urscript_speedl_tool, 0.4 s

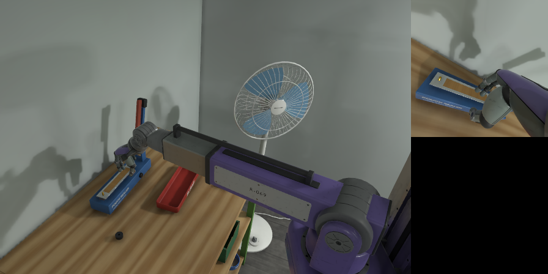R -267 744 871, 0 100 -1, -80 1 60, 35, tips 15 22 121, 24 73 123, 7 73 123, -8 32 78, -18 32 70. Base. Camera 860, 2 56 83, 100 -4 0

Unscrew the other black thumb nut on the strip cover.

speedl(in_tool([-0.116, 0.106, 0.007, 0.00, 0.00, 0.68]), a=5)
rq_move(158)
set_thumb([0.000, 0.000, 0.000])
set_index([0.000, 0.000, 0.000])
set_middle([0.000, 0.000, 0.000])
set_ring([0.000, 0.000, 0.000])
set_little([0.000, 0.000, 0.000])
set_base([0.000, 0.000, 0.000])
